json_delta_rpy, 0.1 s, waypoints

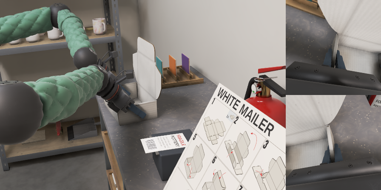R 784 -141 829, 68 10 -72, 14 -99 -1, 9. L 764 57 837, 66 9 -75, 14 -99 1, 12. Base. Camera 601 -1273 1331, 16 92 -36, 98 -19 -7

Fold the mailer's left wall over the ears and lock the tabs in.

{"right": {"position": {"x": 1.3, "y": -0.6, "z": -3.7}, "rotation": {"roll": -0.2, "pitch": -1.2, "yaw": 0.0}, "grip": 0.00}, "left": {"position": {"x": 0.1, "y": -0.8, "z": 1.0}, "rotation": {"roll": 0.2, "pitch": 0.0, "yaw": 0.1}, "grip": 0.08}, "base": {"forward": 0.0, "left": -0.1, "turn_left": 0.0}}
